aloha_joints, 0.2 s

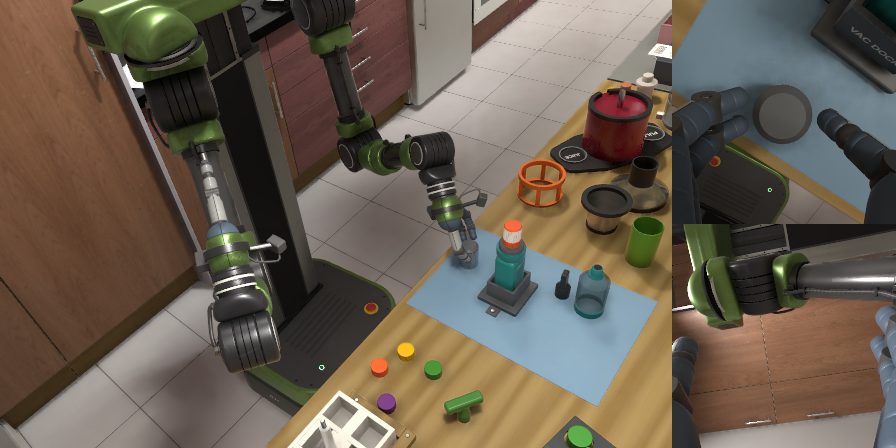R joints 35 33 95 -4 104 2, 337 -390 1186, -81 58 -2, -3 -8 -100, 126, tips 0 -75 146, 12 74 147, -12 74 147. L joints -21 7 116 14 -82 133, 546 48 817, 30 15 -94, 44 -90 0, 51, tips 0 34 145, 12 -34 147, -12 -34 147. Torso joints 497. Base. Camera 976 -772 1745, -53 53 -66, 79 60 -15
[-0.372, 0.125, 2.026, 0.250, -1.424, 2.325, 0.40, 0.000, 0.034, 0.145, 0.012, -0.034, 0.147, -0.012, -0.034, 0.147, 0.610, 0.567, 1.655, -0.061, 1.812, 0.042, 1.00, 0.000, -0.075, 0.146, 0.012, 0.074, 0.147, -0.012, 0.074, 0.147, 0.497, 0.000, 0.000, 0.000]

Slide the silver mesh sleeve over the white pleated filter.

[-0.370, 0.116, 2.015, 0.254, -1.402, 2.318, 0.38, 0.000, 0.036, 0.145, 0.012, -0.035, 0.147, -0.012, -0.035, 0.147, 0.610, 0.567, 1.655, -0.061, 1.812, 0.042, 1.00, 0.000, -0.075, 0.146, 0.012, 0.074, 0.147, -0.012, 0.074, 0.147, 0.497, 0.000, 0.000, 0.000]
